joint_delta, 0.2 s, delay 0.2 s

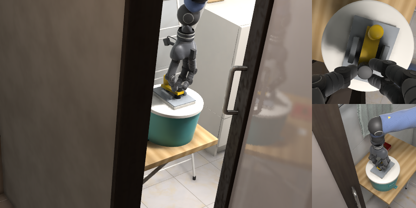R joints 114 41 -116 103 -77 15 -53, 777 -270 220, 0 0 -100, -92 -38 0, 17, tips 0 -21 177, 15 18 178, -15 18 178. Torso joints 633. Base. Camera 1647 1129 1083, -42 -75 -50, -89 44 10

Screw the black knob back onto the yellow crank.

R473509539497472484934485t500512496i500493498m500493498 B500500500
